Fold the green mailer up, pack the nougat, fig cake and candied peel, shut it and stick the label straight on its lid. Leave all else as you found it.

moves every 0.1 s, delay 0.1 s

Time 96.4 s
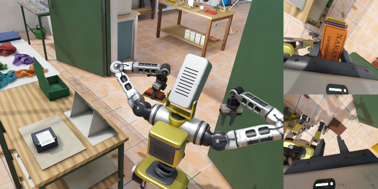C534 R638723523500600500600500508040e679675464 L535721582479597512550500586056e475675582

B570503543
B569502542
B567502541
B564502540
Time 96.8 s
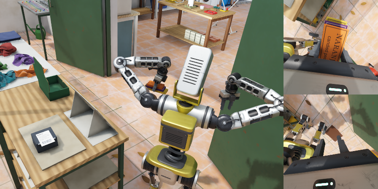C534 R647723561500600500598500521040e695675508 L537721606477597509538500592056e478675598

B562503539
B559502537
B556502535
B553502533
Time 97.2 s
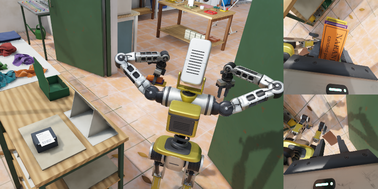C534 R650723595500600500595500532040e704675547 L536721627477597507527500596056e478675611

B550501531
B546501528
B542501526
B538501523
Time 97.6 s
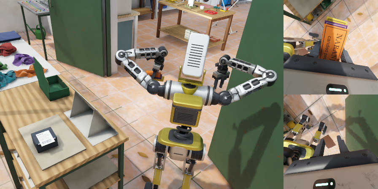C534 R650723621500600500591500541040e708675579 L533721643476597504519500598056e477675622

B533500520
B528500518
L501499500 B524500515
B520501512
